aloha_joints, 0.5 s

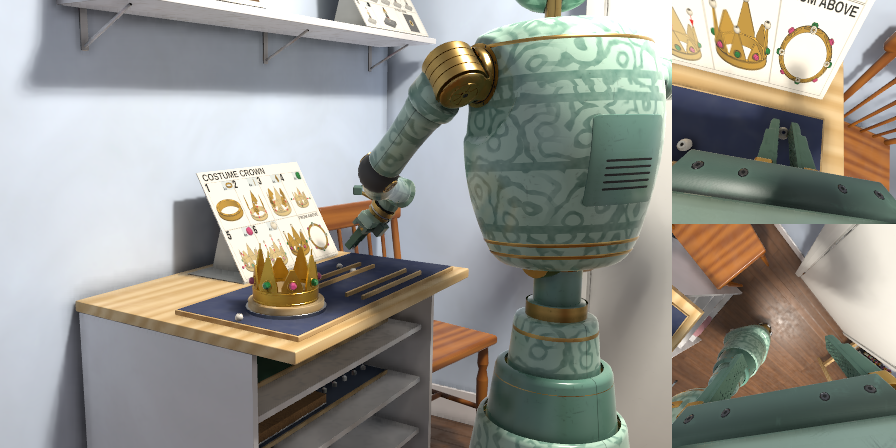R joints 49 86 -24 115 149 -140 82, 352 -448 370, 0 0 -100, 0 -100 0, 110. L joints 52 10 -67 60 30 -87 -68, 619 159 55, 57 35 -75, 52 -86 -1, 14. Torso joints 371. Base. Camera -1095 1078 438, 88 -45 -17, -45 -89 0
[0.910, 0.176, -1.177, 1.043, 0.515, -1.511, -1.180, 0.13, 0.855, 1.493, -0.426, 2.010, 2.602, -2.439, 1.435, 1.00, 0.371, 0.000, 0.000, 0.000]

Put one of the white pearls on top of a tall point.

[0.797, 0.388, -0.914, 1.569, 0.756, -2.071, -1.005, 0.00, 0.854, 1.493, -0.426, 2.010, 2.602, -2.439, 1.435, 1.00, 0.371, 0.000, 0.000, -0.001]
